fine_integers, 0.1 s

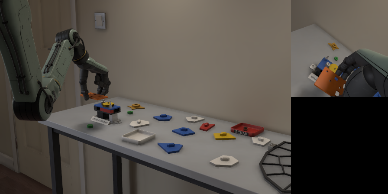R 557 253 133, 1 0 -100, 100 0 1, 51, tips 20 20 148, 31 90 150, 8 91 150, -14 51 68. Camera -401 -961 499, 70 68 -24, 69 -72 -1
55661,25321,13324,22133,22238,169,5149,1956,1999,14842,3087,9040,14992,839,9076,14978,-1380,5086,6795

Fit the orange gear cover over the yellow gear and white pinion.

59967,26512,14213,22149,22300,233,3671,2039,3078,14693,3034,8428,14906,820,8564,14794,-1378,5090,6786
